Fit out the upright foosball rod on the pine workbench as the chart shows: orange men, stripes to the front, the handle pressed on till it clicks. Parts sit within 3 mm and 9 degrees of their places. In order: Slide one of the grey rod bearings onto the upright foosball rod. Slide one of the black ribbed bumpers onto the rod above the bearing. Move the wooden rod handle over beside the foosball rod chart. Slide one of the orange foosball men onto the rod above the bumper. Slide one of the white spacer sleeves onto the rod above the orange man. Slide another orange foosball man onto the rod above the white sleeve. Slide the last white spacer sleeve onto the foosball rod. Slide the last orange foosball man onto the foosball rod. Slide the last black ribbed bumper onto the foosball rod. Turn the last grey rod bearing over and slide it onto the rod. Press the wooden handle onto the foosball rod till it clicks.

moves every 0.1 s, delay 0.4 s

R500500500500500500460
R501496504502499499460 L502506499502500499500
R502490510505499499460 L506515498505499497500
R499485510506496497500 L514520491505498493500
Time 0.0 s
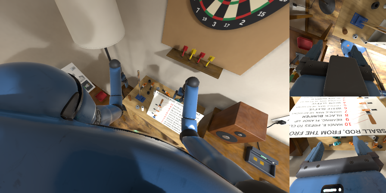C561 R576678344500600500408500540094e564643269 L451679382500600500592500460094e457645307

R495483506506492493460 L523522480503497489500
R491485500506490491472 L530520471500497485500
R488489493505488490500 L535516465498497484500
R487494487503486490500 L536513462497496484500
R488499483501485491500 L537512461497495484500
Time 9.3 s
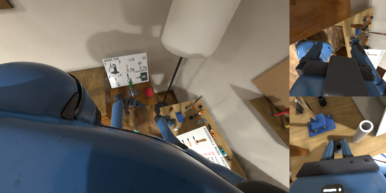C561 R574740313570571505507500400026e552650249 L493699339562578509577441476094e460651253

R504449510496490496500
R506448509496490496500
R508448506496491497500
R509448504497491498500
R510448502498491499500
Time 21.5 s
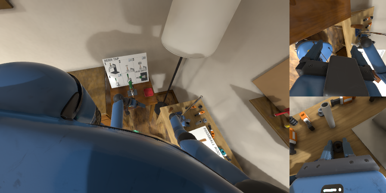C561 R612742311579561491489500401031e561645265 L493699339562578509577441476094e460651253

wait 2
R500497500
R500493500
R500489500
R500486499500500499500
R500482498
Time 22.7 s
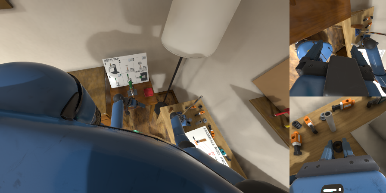C561 R611734311578561491489500401031e560649254 L493699339562578509577441476094e460651253

R482454509497492496500
R483454512498492498500
R484454511498492499500
R486453510499492499500
R487452509499492499500
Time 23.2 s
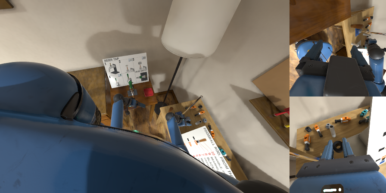C561 R602712308585552496500493400031e558652237 L493699339562578509577441476094e460651254

R487451507499491500500
R489451505499491500500
R491451503500491500500
R492451502500491500500
R493451502500491500500
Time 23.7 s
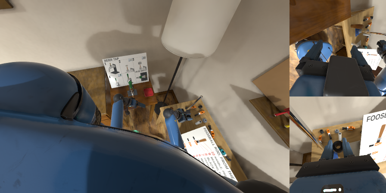C561 R593684313585552510517490402031e558653229 L493699339562578509577441476094e460651253

R494451505500491501500
R494451508501491503500
R494452512501490505500
R496453515501490506500
R497457516502491506500
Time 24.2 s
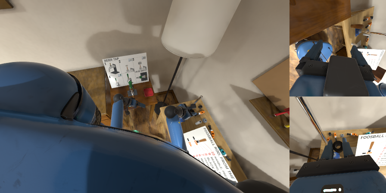C561 R589659314582553523533491406031e558653227 L493699339562578509577441476094e460651253

R498461515502491505500
R500469511502493503500
R501478507501495502500
R501489503
R500496501
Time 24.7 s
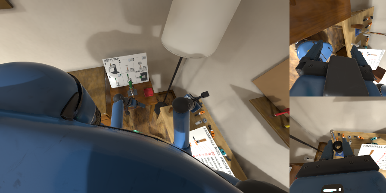C561 R586632322569561540552498415031e556652242 L493699339562578509577441476094e460651253

hold
hold
R508500505
R516501511
R519502513
R519503512
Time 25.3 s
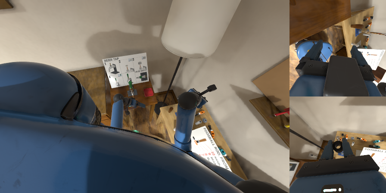C561 R586626324566562544556499417031e555651247 L493699339562578509577441476094e460651253

R516505510
R512507508
R507507505
R503508501
R501509500
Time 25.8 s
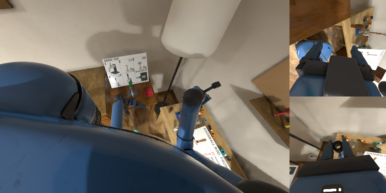C561 R595627330566562543556499417031e558650250 L493699339562578509577441476094e460651253

R500509500
R500510500
R500514500
R501521501
R500528501
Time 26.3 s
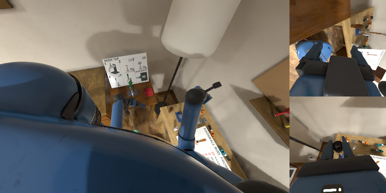C561 R598632332566562543555499417031e559651248 L493699339562578509577441476094e460651253

R500538501
R501545501
R501548500
R501549501
R500550501
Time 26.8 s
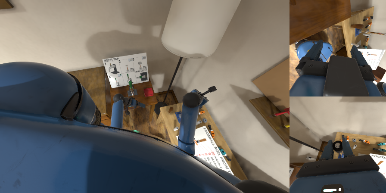C561 R598643332566561543555499417031e559652239 L494698339562578509577441476094e461651254

R501550501
R501550501
R501550501
R501551501
R501550501
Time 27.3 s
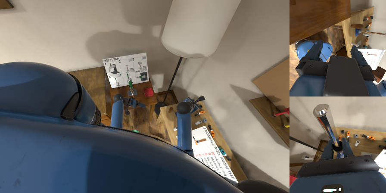C561 R597671332566562543555499417031e558653228 L493698339562578509577441476094e460651253

R500550501
R500549501
R500549501
R501547500
R500541500500500501500
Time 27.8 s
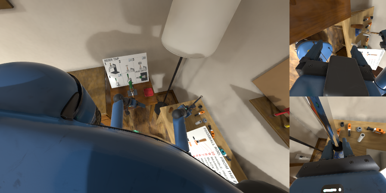C561 R598699332566561543555499417031e558653228 L493698339562578509577441476094e461651253

R500533500
R500524500
R500516500500500500515
R500507500
R500502500
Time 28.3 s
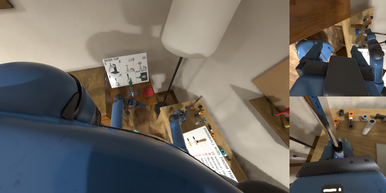C561 R598724332566561544555500417031e559653235 L493699339562578509577441476094e460651253

hold
hold
hold
R494495496
R487491492
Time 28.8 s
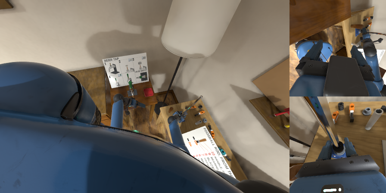C561 R597730332566561544555500417046e558652238 L493699339562578509577441476094e460651253

R483488488
R481486487
R478484487500501501500
R476480491499501503509
R476475503496503507500
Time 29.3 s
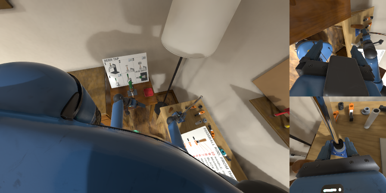C561 R594727329566562544555500417046e558653234 L493699339562578509577441476094e460651253

R477472515494505510500
R478475528494505513500
R479483536494504514500
R482493536494502513500
R486502530493501511500
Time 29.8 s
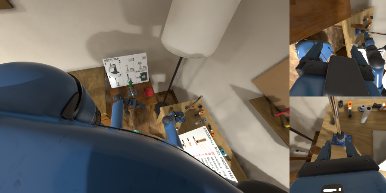C561 R581715327562568539553501415046e558653228 L493698339562578509577441476094e460651254

R491507519494500508500
R495509510495500505500
R499507503
R500501501499500501500
R500500499
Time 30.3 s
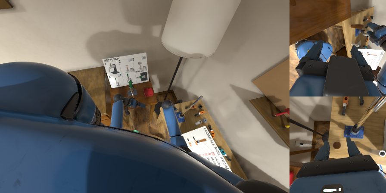C561 R571711344546585526548501412055e555650250 L493699338562578509577441476094e460651253

hold
hold
hold
R500509500
R500518499
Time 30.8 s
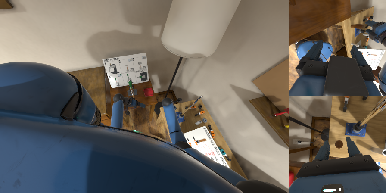C561 R571713345544587523548499412055e555649253 L493699339562578509577441476094e460651253

R500522499
R500522500500499500460
R500520500501500500460
R500516500501500500460
R500509500
hold
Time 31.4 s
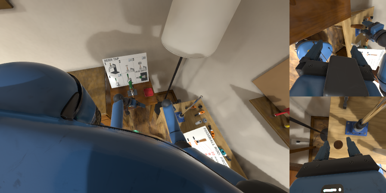C561 R571721345544587523548499412055e555649255 L493699339562578509577441476094e460651253

R500500500500500500460
R500500499500500500490
R499499500500500500490
R500499500500500500490
R500500500
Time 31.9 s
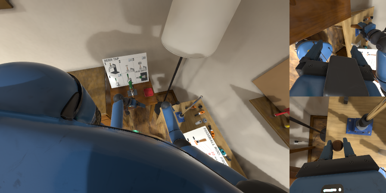C561 R571727345544586524548500412032e555648256 L493699339562578509577441476094e460651253

hold
hold
hold
R500490500
R500480499
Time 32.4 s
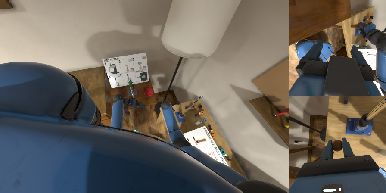C561 R571727345544586524548500412031e554648256 L493699339562578509577441476094e460651253

R498475493500502500500
R495475484500504500500
R492481470499507500500
R491488457499510500500
R492493450499512500500
R493496449498512501500
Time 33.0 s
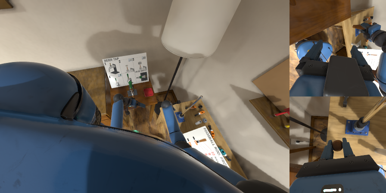C561 R570718342544587524547500412031e555650250 L493699339562578509577441476094e460651253

R494498449497512502500
R495499448497512502500
R496498449498511502500
R499498450499511501500
R508502451501512499500
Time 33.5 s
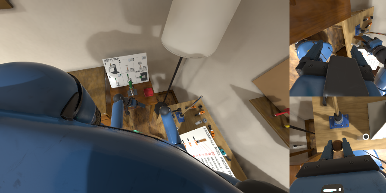C561 R566713318546588513529499404031e557653231 L493699339562578509577441476094e460651253

R516508454503511497500
R518515461502510497500
R515519471500508497500
R509522484
R503522495
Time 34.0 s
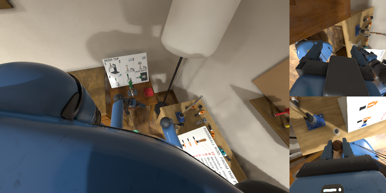C561 R566712293547588503510499400031e562652215 L493699339562578509577441476094e460651253

R500519499
R499514500
R499507500
hold
R500500500
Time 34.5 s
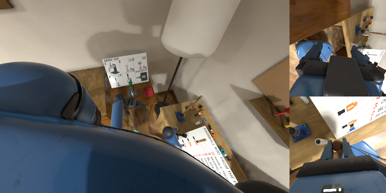C561 R573723280550586499499500400031e564650207 L493699339562578509577441476094e460651253

R500500500500501500500
hold
hold
R500500500500500500517
hold
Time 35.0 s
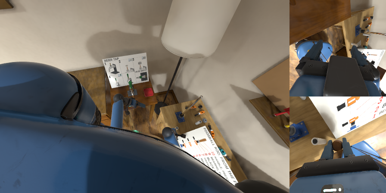C561 R572727280550587499499500400031e564651208 L493699339562578509577441476094e460651253

hold
hold
hold
hold
hold
hold
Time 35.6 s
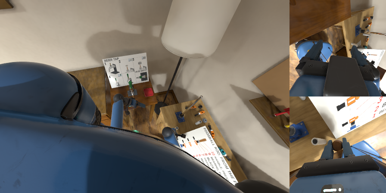C561 R572727280550587499498500400041e564651208 L493699339562578509577441476094e460651253

R500490500
R500480500
R500474500
R501472501500500500497
R505473505501504502500
R509477511503509503500
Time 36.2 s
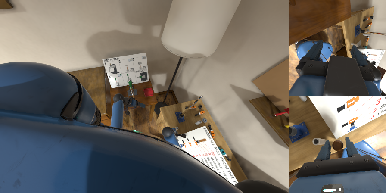C561 R572723280550587499498500400048e564650207 L493699339562578509577441476094e460651253

R514482517505512504500
R518486521506515505500
R521489523506516505500
R523490523506515505500
R526491524506515505500
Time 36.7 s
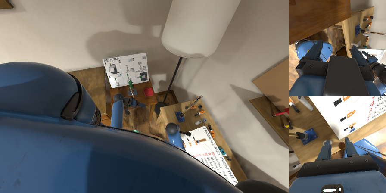C561 R575710284546589498489503401045e563650206 L493699339562578509577441476094e460651253

R529492524507515505500
R532493524507515505500
R534494524507515505500
R538496523507515505500
R540498522507514506500
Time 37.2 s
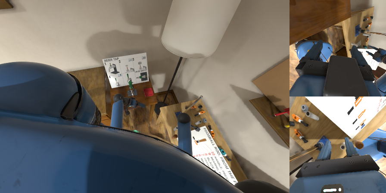C561 R590704298534594496457512411045e557653221 L493699339562578509577441476094e460651253

R542502519507514507500
R544505516506514507500
R544509510506514507500
R543513504506514507500
R540517497506514507500
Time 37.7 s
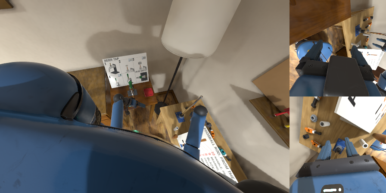C561 R611703310522598501432516429045e564652238 L493699339562578509577441476094e460651253

R538519492506515507500
R536520486506515507500
R533520481506515506500
R531520477506515505500
R530520475506515505500
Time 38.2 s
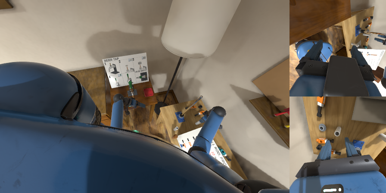C561 R632710312510599506415512449045e574649247 L493699339562578509577441476094e460651253

R527519473506515505500
R526518473506515504500
R524518474506515503500
R520518476505514503500
R514516482503510502500
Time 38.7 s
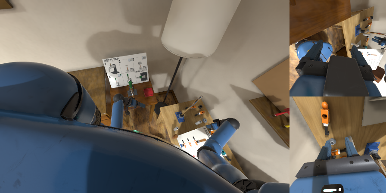C561 R650722301501599516403505477045e585647247 L493699339562578509577441476094e460651253

R509514489502506501500
R504508495
R501502499
hold
hold
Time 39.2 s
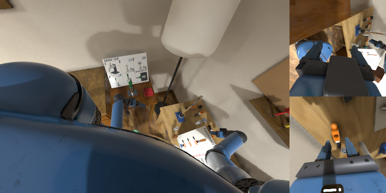C561 R662732289500597526400499502045e595644243 L493699339562578509577441476094e460651253

R499506501
R499513502500499500500
R500515502500498500500
R500514501
R500512501
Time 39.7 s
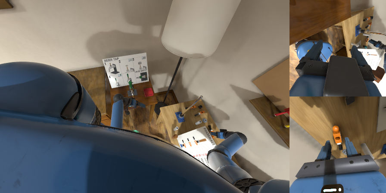C561 R662734288500597526400500502045e596643244 L493699339562578509577441476094e460651253

R500511501500500500460
R500508501500500499460
R499506501500500500460
R500503500500500500500
hold
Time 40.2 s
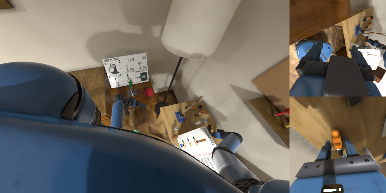C561 R662742289500597526400499500045e602639247 L493699339562578509577441476094e460651253

R500500500500500500470
hold
hold
hold
hold
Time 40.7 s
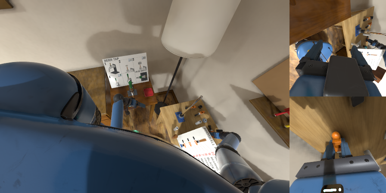C561 R662743289500597526400500500023e604638248 L493699339562578509577441476094e460651253

R500495500 L510501503498501497460
R500490500 L522502506497501494460
R500485500 L530504507496500490460
R499480501 L535505505496499486500
R496473504500499500500 L537506501497497484460
R491466509501497500500 L537506498499496482469
R484462515501495499500 L536506495500495482500
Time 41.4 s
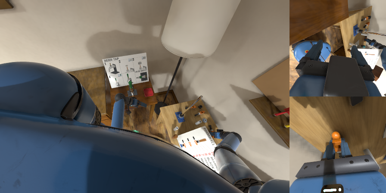C561 R662741289500597526400500500023e601640247 L498699340565575507574437477094e459652256

R479460520501493499500 L535505494500494482500
R476459522501492499500 L535504493499494482500
R475459520501492499500 L535504494499494482500
R474459517501493498500 L534504496498493483500
R474457514501494498500 L534504497497493483500
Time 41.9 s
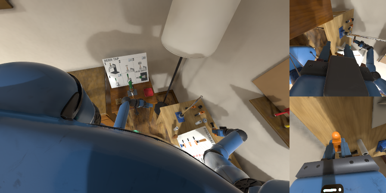C561 R657723294500596526400501495023e587647243 L520703340586550509551415484046e457652259

R473456510500495498500 L534503498496494484500
R472457508500495498500 L533502500495495485500
R471458505500496499500 L531501501495496487500
R469459501500496499500 L529499502496496489500
R465462497500497499500 L525498502497497491500
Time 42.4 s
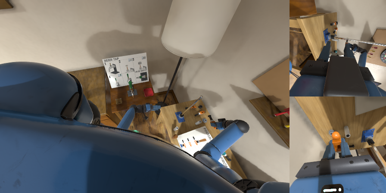C561 R644702303501596528402505483023e578650241 L538705338596523517525404491046e456653262

R462466495500497499500 L519498501498499494500
R456475494500497501500 L510498500
R451485494500497502500 L503499500
R450499496500496503500
R450513499499496504500
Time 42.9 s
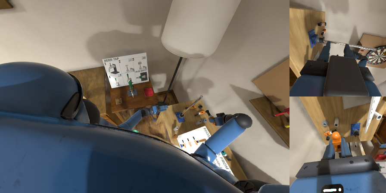C561 R625677304503596528403510476023e568652237 L556705339597501524501400500046e463653276

R454524505499497505500
R460531511499499505500
R466536517498500504500
R470538521498501503500
R472537525499502502500
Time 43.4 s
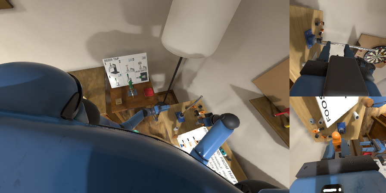C561 R599675302498596527405506470023e558653226 L558705339597500524500400500046e464653277

R473535528500503501500
R474530529501503501500
R476525528501503501500
R480518524501502500500
R485512517501501500500
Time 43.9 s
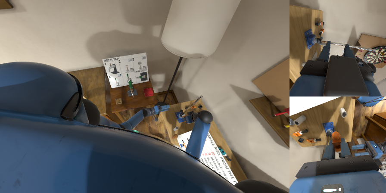C561 R581695312493597523404500472023e558653226 L557705339597500524500400500046e464653276

R492506509
R498502503501500500500
hold
hold
L508499502
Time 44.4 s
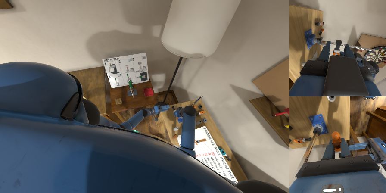C561 R571705324494597524403500476023e559653231 L557705339597500524500400500046e464653276

L517499503501499500500
L520499504
L519500505500500500460
L518499505500500500460
L515500503500500500460
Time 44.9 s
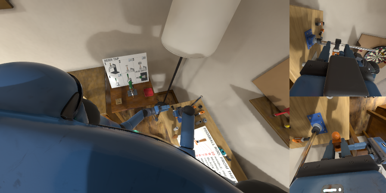C561 R570706325494597525403500476023e559653231 L560704340597500524500400500046e466652279

L508500501
L502499500500500500468
L500500500
hold
hold
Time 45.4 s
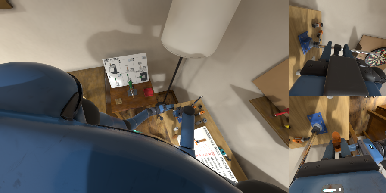C561 R570706325494597525403500476023e559653231 L569705342597500525500400499032e471651284

R500500500500500500515
hold
hold
hold
hold
hold
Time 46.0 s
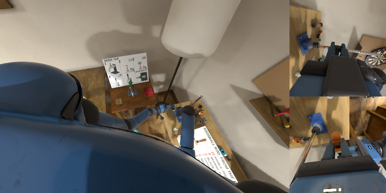C561 R570706325494597525403500476023e559653231 L570705342597500524500400500021e472651284

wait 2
R501491496
R501483493
R502478491
R503475489
R504471487500498499500
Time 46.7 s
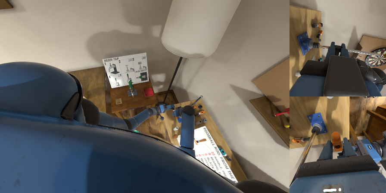C561 R571704324494597525403500476038e559653231 L570705342597500525500400499021e472651284

R506470485500496498500 L500498500
R511473481499492495500 L502492501499501500500
R516476478499488492500 L504484502499502501500
R520480476499487490500 L507475502499503502500
R521484475499487490500 L508468502500504502500
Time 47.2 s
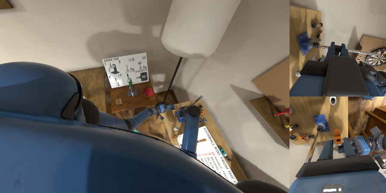C561 R572691318494597525403501474038e558653228 L570704342597500524500400499021e472651284

R520486477499487491500 L509463501500504502500
R519487479498488492500 L509461502500503503500
R515490484498491493500 L508460502499502503500
R511493489498494495500 L508460502498502502500
R506496494 L508461502498503502500
